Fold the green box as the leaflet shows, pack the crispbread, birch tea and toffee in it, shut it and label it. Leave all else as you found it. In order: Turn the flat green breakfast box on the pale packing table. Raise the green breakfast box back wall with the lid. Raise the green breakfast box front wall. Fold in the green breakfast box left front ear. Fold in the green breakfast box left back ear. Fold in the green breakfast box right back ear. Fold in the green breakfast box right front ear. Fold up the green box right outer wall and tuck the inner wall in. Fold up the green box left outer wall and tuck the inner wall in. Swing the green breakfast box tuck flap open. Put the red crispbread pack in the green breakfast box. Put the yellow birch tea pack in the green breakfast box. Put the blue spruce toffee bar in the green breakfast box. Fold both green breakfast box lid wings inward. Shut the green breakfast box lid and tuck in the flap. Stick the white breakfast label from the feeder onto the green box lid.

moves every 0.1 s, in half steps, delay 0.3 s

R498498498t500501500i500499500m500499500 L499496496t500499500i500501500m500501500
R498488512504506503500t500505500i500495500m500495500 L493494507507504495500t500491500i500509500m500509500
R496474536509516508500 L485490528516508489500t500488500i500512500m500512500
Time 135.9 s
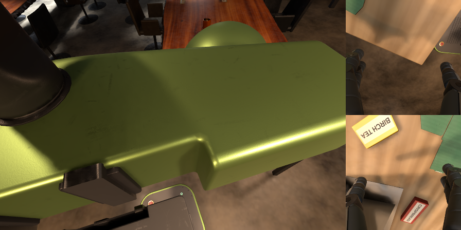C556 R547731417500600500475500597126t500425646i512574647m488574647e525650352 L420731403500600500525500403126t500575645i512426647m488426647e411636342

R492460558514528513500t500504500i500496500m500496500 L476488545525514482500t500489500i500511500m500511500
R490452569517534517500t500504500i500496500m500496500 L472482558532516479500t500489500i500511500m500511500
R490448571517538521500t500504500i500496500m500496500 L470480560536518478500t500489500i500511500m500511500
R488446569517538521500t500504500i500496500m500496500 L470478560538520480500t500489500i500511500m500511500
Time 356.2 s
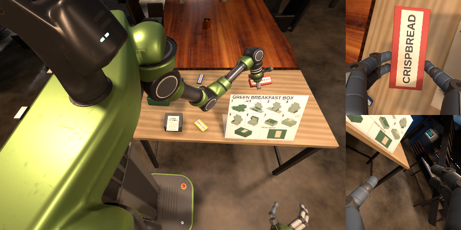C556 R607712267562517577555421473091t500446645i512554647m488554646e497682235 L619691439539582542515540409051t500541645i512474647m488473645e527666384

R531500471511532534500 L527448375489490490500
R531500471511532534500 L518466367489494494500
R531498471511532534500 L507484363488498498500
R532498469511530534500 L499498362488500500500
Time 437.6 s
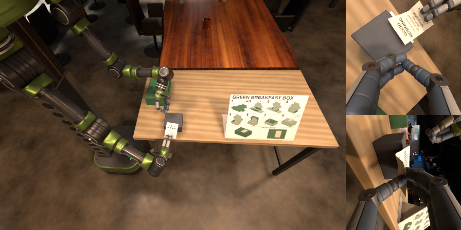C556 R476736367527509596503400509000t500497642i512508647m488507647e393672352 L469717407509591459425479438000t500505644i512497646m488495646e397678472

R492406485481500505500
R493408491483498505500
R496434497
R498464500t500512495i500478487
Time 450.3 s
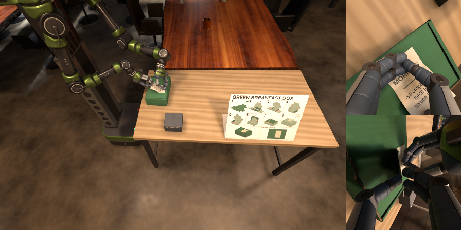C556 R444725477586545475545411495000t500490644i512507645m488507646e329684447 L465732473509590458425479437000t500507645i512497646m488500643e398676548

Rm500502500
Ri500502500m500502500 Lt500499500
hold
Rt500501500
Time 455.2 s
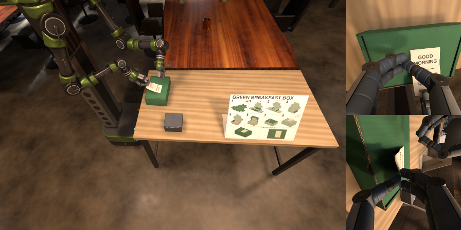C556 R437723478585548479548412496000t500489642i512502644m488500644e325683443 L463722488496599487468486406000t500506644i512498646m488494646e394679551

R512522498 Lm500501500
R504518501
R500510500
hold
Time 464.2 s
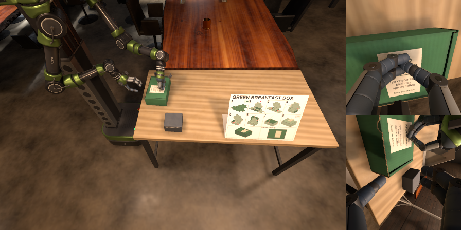C556 R419716462583552483553415498060t500461645i512538646m488538647e302673442 L462733473497599486468486406000t500502642i512501644m488499644e398675544

L420500515
L435520513
L464530510
hold
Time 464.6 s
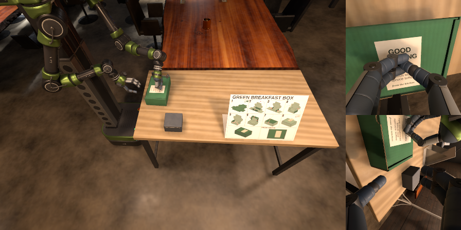C556 R419716460583553483553415498060t500461645i512538646m488538647e300672442 L455732474496599487468486406000t500502643i512501645m488499644e393678546

L485512504
L473494506
L464496506
L466512507
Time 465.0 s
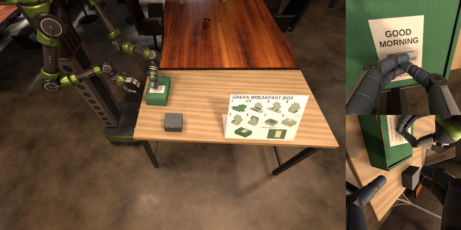C556 R419716460583552483553415498060t500461645i512538646m488538647e300672442 L450733475497599486468486406000t500502642i512501644m488499644e387681549

L475520506
L485520506
L489512506
L491496505
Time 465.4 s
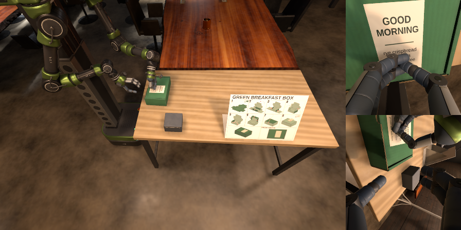C556 R419716460583552483553415498060t500461645i512538646m488538647e300672442 L445733475497599486468486406000t500501642i512501644m488499644e383682551

L491482503
L496466501
L498462500
hold
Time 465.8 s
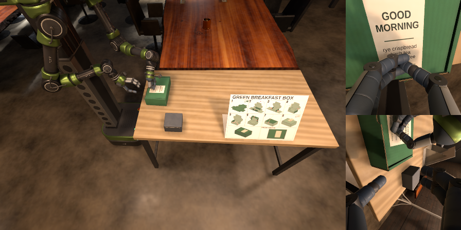C556 R419716460583552483553415498060t500461645i512538646m488538647e300672442 L444733476496599487468486406000t500501642i512501644m488499644e382683551

L498488502
hold
hold
hold
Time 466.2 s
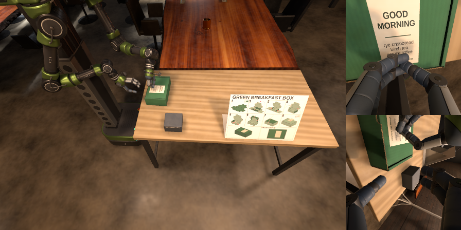C556 R419716460583552483553415498060t500461645i512538646m488538647e300672442 L444728476496599487468486406000t500501642i512501644m488499644e383683551

Lt500486492i500511494m500511495
Lt500492496i500506497m500505497
R496498501 Lt500499499i500501499m500500499
R494498501 Lt500504501i500497501m500496501
Lt500504501i500497501
hold
Lm500498501
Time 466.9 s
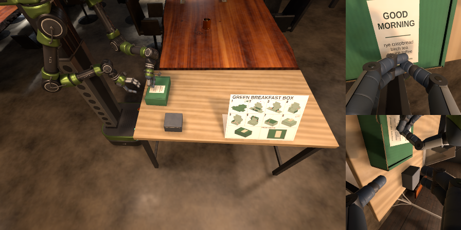C556 R419716460583552483553415498060t500461645i512538646m488538647e300672442 L444728476496599487468486406000t500503643i512499645m488497644e383682551

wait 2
L501472516t500505501i500495501m500497501
L503444533t500517502i500482503m500485502
L505428556t500525502i500474502m500474502
L506430574t500528501i500473501m500472501
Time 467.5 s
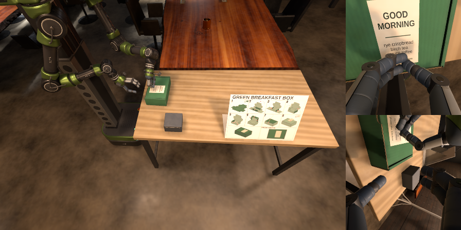C556 R419716460583552483553415498060t500461645i512538646m488538647e300672442 L444727476496599487468486406000t500507644i512497646m488494646e383683551

L510438587t500520500i500478499m500480499
L510444595
L510448597t500504500
L509454591t500501500
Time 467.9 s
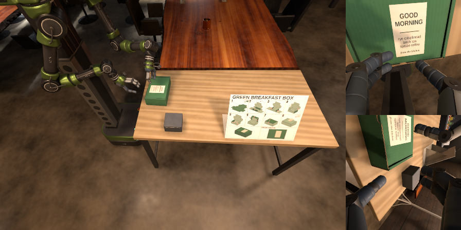C556 R419716460583552483553415498060t500461645i512538646m488538647e300672442 L445717485496599487468486406047t500534646i512471648m488469648e382683554

L506468564
Lt500499500i500501500
Li500501500
hold
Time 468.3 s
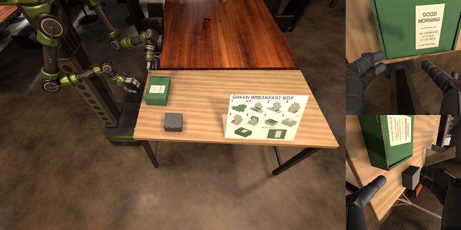C556 R419716460583552483553415498060t500461645i512538646m488538647e300672442 L447708500496599486468486406061t500540646i512461647m488462647e381684558

hold
L498498502
hold
hold
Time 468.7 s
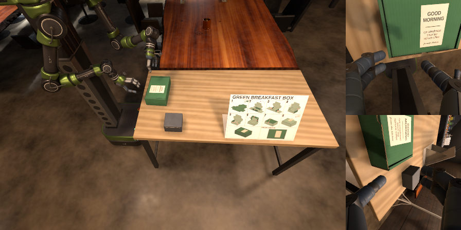C556 R418716460583552483553415498060t500461645i512538646m488538647e300672442 L447707503496599487468486406060t500539646i512462647m488462647e381684559

hold
hold
hold
hold
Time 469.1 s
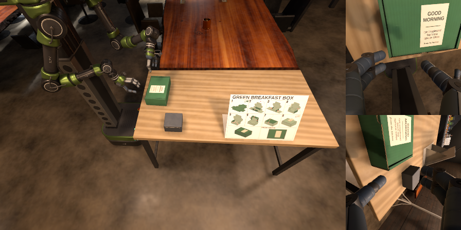C556 R419716460583552483553415498060t500461645i512538646m488538647e300672442 L447707503496599487468486406060t500539646i512462647m488462647e381684559

hold
hold
hold
hold
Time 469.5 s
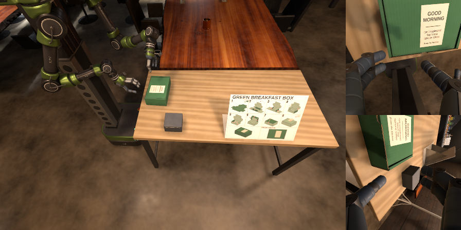C556 R419716460583552483553415498060t500461645i512538646m488538647e300672442 L447707503496599487468486406060t500539646i512462647m488462647e381684559

done
